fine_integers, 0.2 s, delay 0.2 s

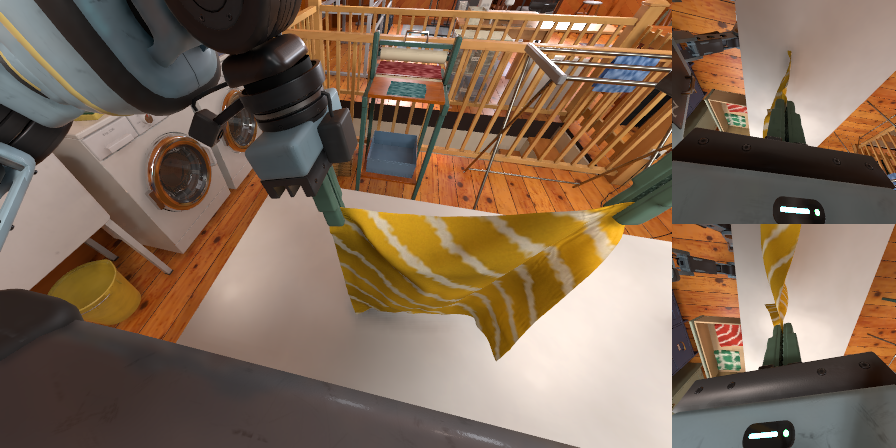R 378 -208 1170, 3 9 -100, 96 27 6, 2. L 374 57 1106, -3 -31 -95, 100 -7 -1, 2. Base. Head 12 50. Camera 185 16 1317, 63 13 -77, 21 -98 0
37850,-20752,116970,-18699,-24863,-1455,176,37381,5698,110613,21278,19896,-3464,176,0,0,0,2106,8735

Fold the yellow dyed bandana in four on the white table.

36926,-21506,115979,-20073,-23091,-1205,5,37129,5980,114894,21864,21519,-1163,0,-7,2,0,2102,8735
